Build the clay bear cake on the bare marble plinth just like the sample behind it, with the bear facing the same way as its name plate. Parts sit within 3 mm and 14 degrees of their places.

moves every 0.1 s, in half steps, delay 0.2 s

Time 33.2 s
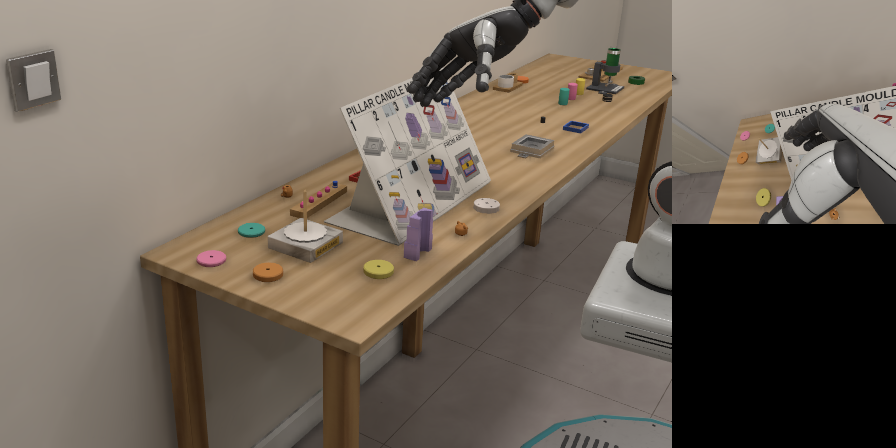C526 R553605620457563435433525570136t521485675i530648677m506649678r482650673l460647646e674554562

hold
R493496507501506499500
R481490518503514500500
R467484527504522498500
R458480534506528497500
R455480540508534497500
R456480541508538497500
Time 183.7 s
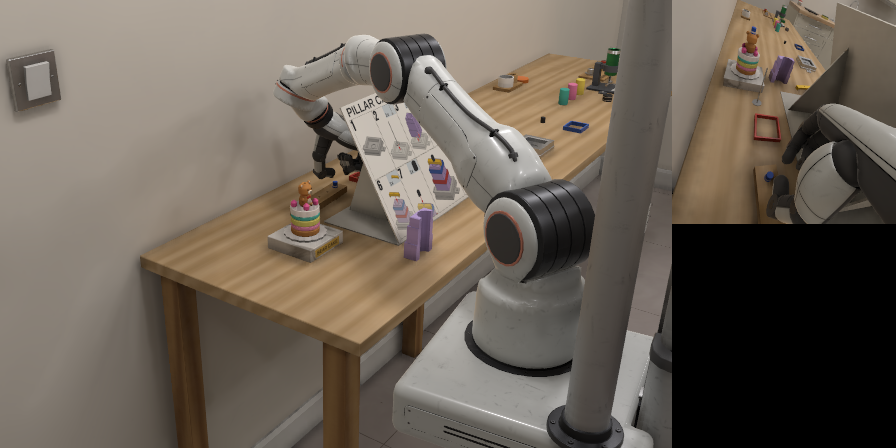C526 R502675679490597520590500544009t524544654i525587657m509562606r486557593l470555584e529582561

R500498494t500501501i500502501m500500501r500500501l500500501
Rm500500501
R500496497
hold
hold
R497510506
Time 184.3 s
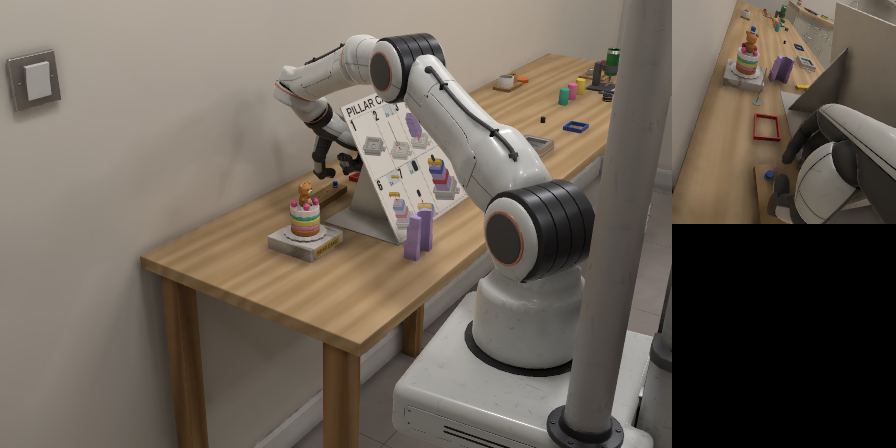C526 R502675679490597520590500544007t525546654i525587657m509562605r486557594l470556585e529582561

R492522512
R492526512
R496520507
R499516501
R500514500
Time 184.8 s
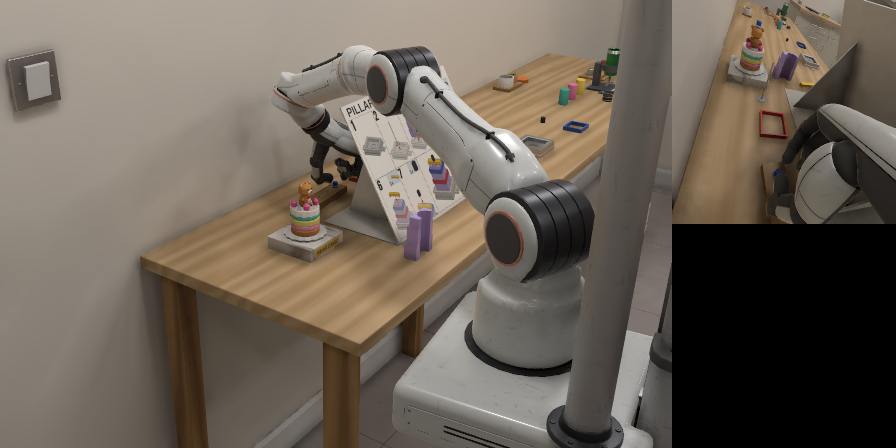C526 R500680681490598520590500544007t525546654i525587657m509562605r486557594l470556585e528588563

R499506499
hold
hold
hold
Rt500505500i500495500
hold
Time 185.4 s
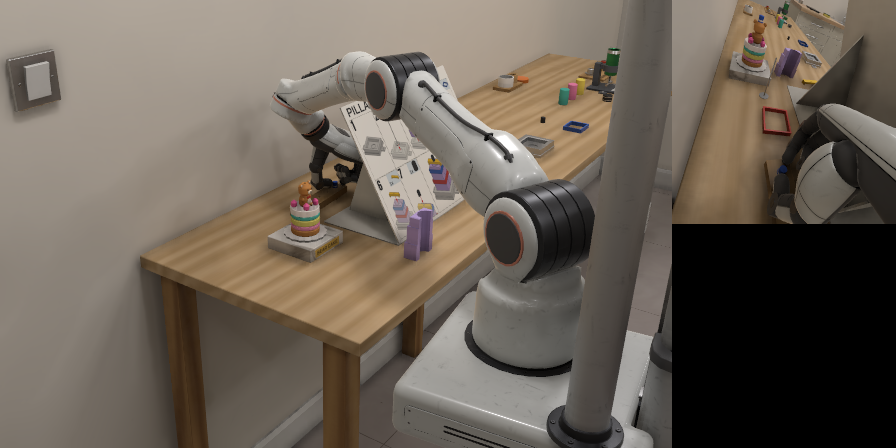C526 R500683681490597520590500544007t525546654i525587657m509562605r486557594l470556585e527590563

Ri500495500
Rt500503500i501495500
Ri501495500
Rt500498500i500499500
Rt500500499i500498498m500500499r500500499l501500499
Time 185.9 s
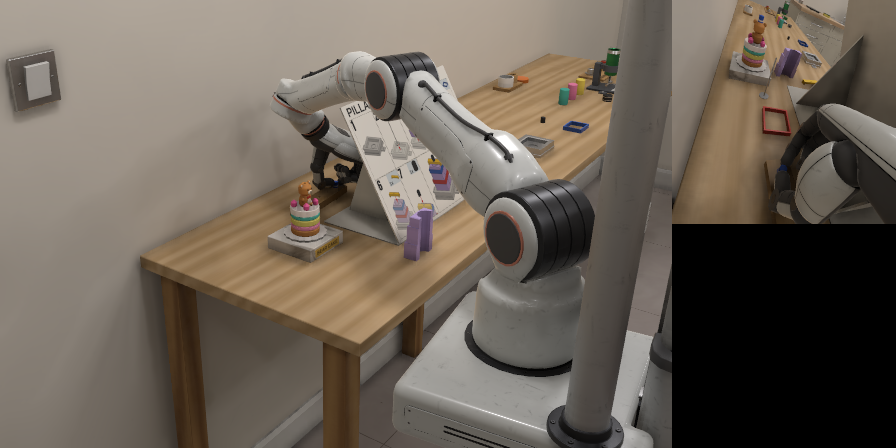C526 R500683681490597520590500544000t524551655i526581657m509562605r486557594l470556585e527590563

Rt500502498m500500495r500500496l501500496
R501492499t500504498i500497498
R501480499m500500495r500500496l501501496
R500470497500498500500m500500496r500500496l501501496
R497464494500496500500m500500496r500501496
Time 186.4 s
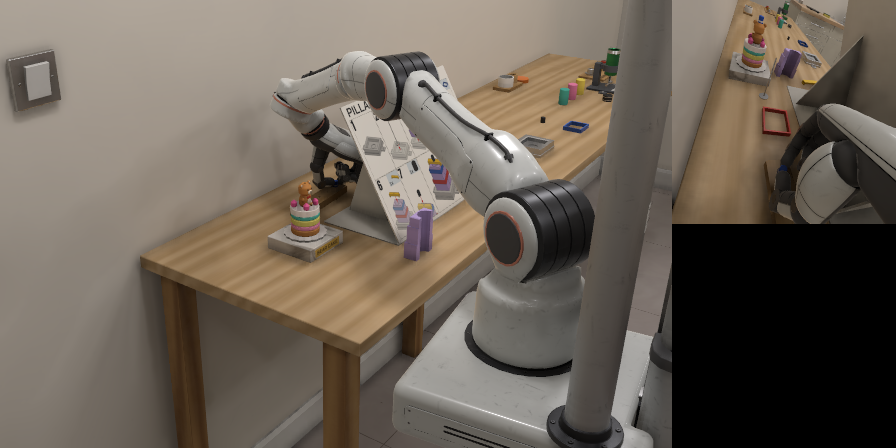C526 R500682682490597520590500544000t524551654i526580656m509562601r486557590l470556581e527590563

R491458489500490500500m500500496r500501497l500501497
R485452484500482500500m500501497r500502498
R478440480500474500500
R472428477500468500500
R469420472500466500500t501502500r499501499
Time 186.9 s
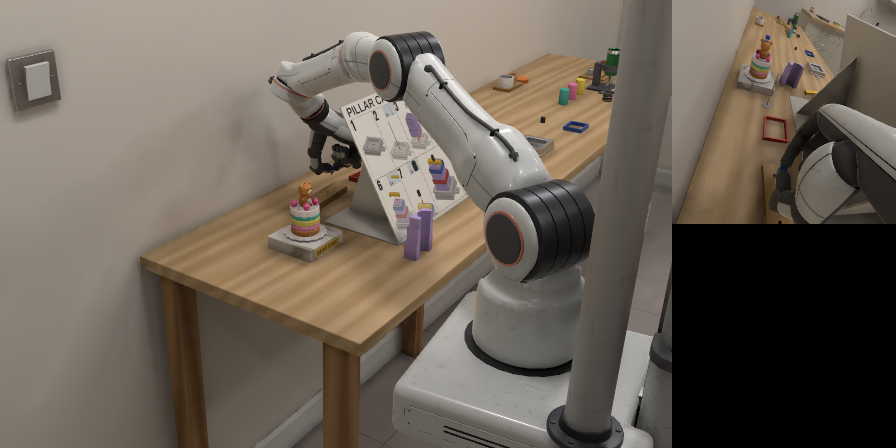C526 R497672679488597519585500553000t524551654i526580656m509563595r486558585l470557576e528581560

R469420469499464501500
R469422463499464501500
R470424456500464500500
R469424445500462500500
R472428436499464501500
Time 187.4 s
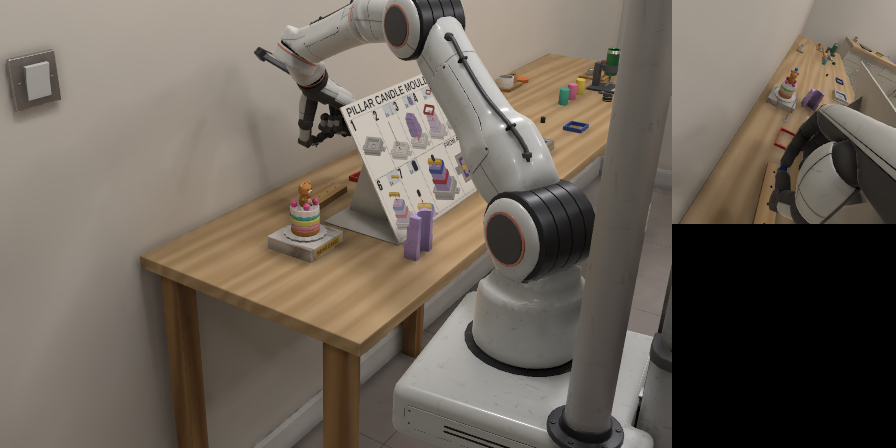C526 R489651671483598514563500578000t525551654i526580656m509563594r486559584l469558576e533562549

R476430426499464501500
R477436419499464501500
R479442413499466501500
R482448410499468501500
R488458404497466500500
